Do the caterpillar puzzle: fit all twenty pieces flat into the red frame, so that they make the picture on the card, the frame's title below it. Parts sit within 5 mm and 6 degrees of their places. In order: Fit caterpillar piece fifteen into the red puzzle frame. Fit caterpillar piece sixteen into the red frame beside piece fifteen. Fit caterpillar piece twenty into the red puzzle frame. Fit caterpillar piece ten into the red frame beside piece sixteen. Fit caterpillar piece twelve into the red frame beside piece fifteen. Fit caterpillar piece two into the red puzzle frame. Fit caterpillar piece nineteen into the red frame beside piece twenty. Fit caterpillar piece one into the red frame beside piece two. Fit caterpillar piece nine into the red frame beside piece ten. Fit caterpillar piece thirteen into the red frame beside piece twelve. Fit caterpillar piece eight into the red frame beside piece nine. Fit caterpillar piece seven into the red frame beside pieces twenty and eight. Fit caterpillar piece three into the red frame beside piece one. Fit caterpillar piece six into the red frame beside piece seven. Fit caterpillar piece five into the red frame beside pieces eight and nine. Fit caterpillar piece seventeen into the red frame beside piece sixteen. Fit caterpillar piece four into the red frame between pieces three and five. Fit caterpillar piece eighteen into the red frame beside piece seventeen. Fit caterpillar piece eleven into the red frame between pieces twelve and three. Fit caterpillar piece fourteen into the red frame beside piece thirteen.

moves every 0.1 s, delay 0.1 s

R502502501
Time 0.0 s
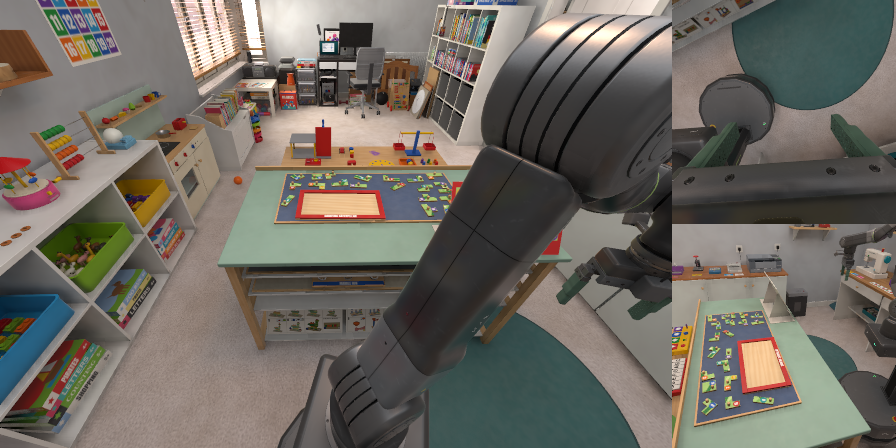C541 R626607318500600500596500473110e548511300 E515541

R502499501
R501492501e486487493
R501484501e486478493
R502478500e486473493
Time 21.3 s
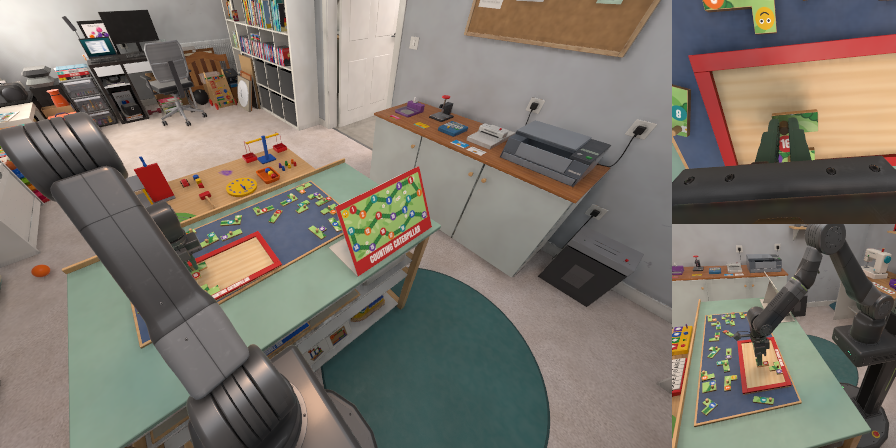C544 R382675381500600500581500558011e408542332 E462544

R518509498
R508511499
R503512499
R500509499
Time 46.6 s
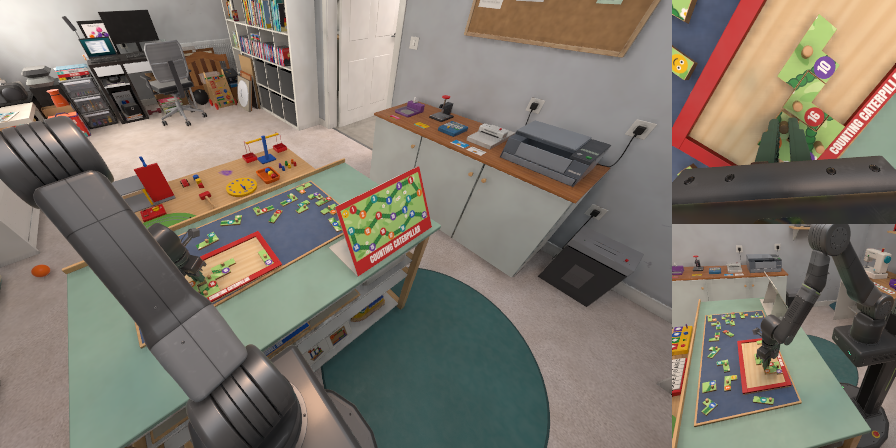C544 R385681376504599516597500476011e404542328 E462544

hold
R500501500
R500503500
R501505500
R502506500
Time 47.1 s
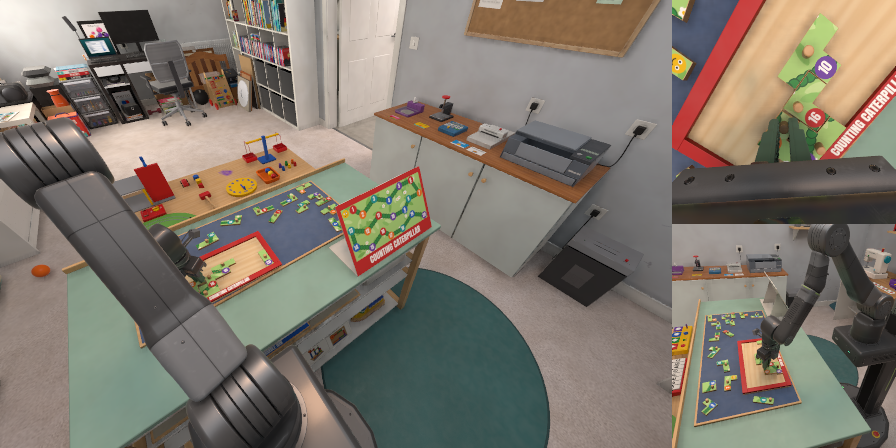C544 R385682376504599516597500476011e403543329 E462544

R502505499
R501504499
hold
hold
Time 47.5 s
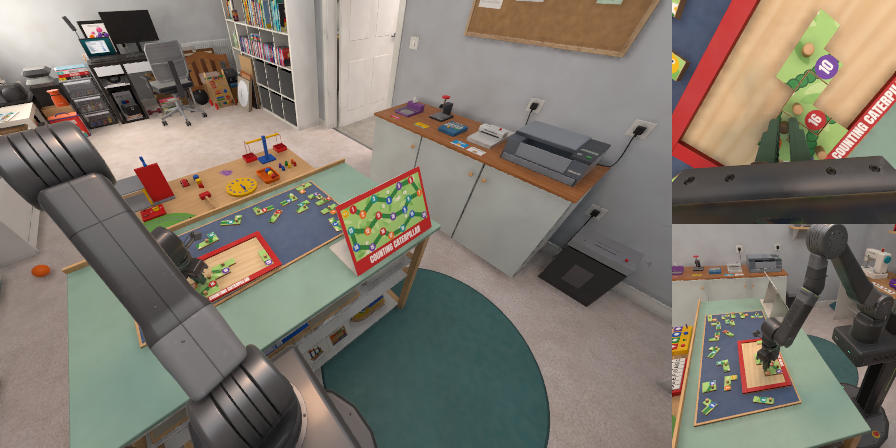C544 R385684376504599516597500476011e402544330 E462544

hold
hold
R500500500500500500510
R500500500500500500509
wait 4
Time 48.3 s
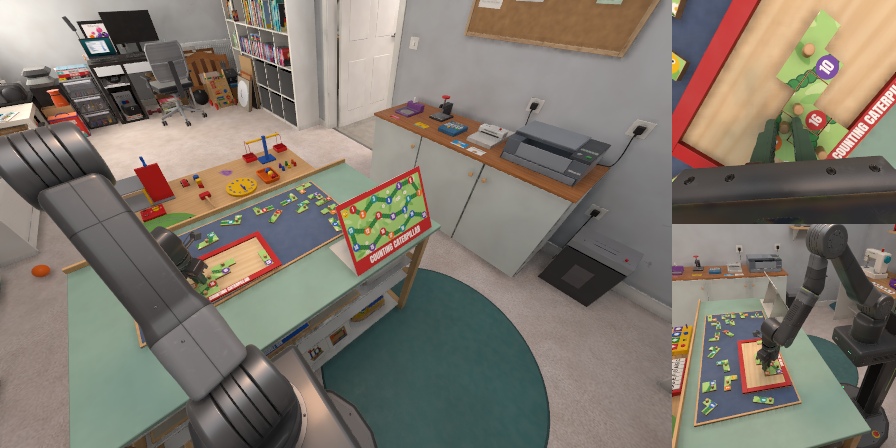C544 R385684376504599516597500476020e402545330 E462544

R501494499
R501486499
R499481501500501500505
R494481505499502501500
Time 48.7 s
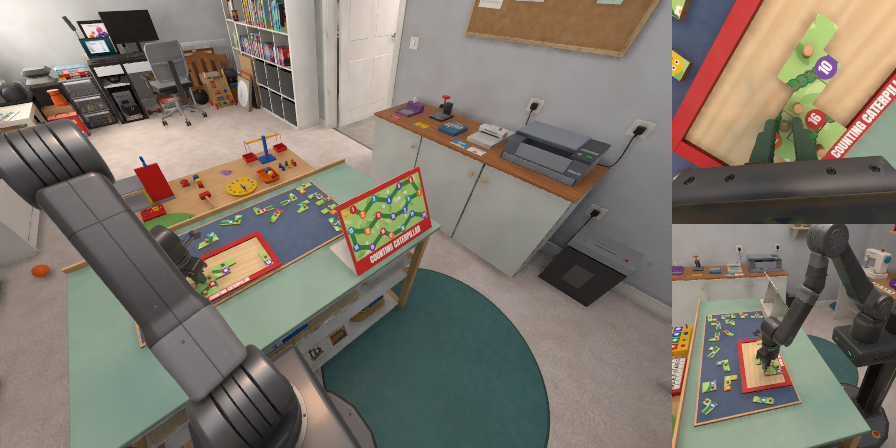C544 R385682376504599516597500476020e403543329 E462544

R485484513498504501500
R476489521497507501500
R467493527496508501500
R462496531495510502500
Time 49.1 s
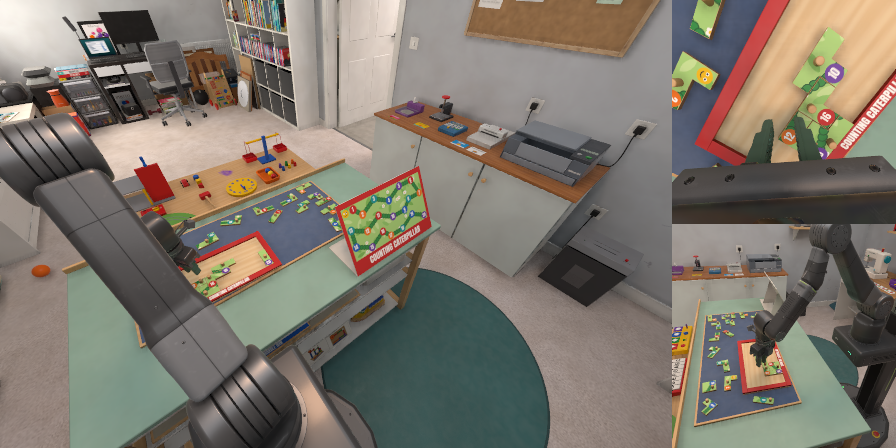C544 R379675382504599513595500470025e404542329 E462544

R460499533495511502500
R459501534495511502500
R462503531496510503500
R468505526497509503500
